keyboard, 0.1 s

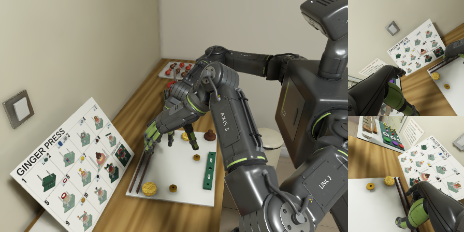R -56 625 764, 0 100 -1, -83 0 -56, 43, tips 15 7 124, 15 86 125, 6 44 74, -10 40 66, -21 39 60. L -8 429 534, 0 100 0, 99 0 -10, 96, tips 15 12 123, 21 -106 124, 4 -106 125, -13 -107 122, -28 -104 102. Base. Camera 736, -1 54 84, 100 1 0

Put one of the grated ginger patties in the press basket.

R> a7 f9 s23 q1
